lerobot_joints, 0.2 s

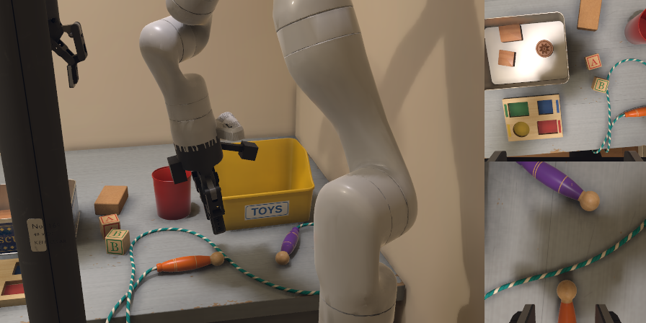R joints 37 25 3 115 11 45 58, 384 -165 101, 3 -17 -98, -98 -17 0, 48. L joints 10 21 -30 75 11 86 141, 447 106 329, 0 0 -100, 0 -100 0, 85. Camera -561 -141 589, 92 -7 -38, -8 -100 -1
{"right_j1.pos": 37.2, "right_j2.pos": 25.2, "right_j3.pos": 3.5, "right_j4.pos": 114.6, "right_j5.pos": 11.1, "right_j6.pos": 44.8, "right_j7.pos": 57.8, "right_grip.pos": 56, "left_j1.pos": 10.0, "left_j2.pos": 21.3, "left_j3.pos": -30.3, "left_j4.pos": 75.4, "left_j5.pos": 10.6, "left_j6.pos": 86.1, "left_j7.pos": 140.7, "left_grip.pos": 100}

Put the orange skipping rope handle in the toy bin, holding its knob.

{"right_j1.pos": 38.4, "right_j2.pos": 26.5, "right_j3.pos": 5.0, "right_j4.pos": 115.7, "right_j5.pos": 10.5, "right_j6.pos": 42.4, "right_j7.pos": 58.1, "right_grip.pos": 56, "left_j1.pos": 10.0, "left_j2.pos": 21.3, "left_j3.pos": -30.3, "left_j4.pos": 75.4, "left_j5.pos": 10.6, "left_j6.pos": 86.1, "left_j7.pos": 140.7, "left_grip.pos": 100}
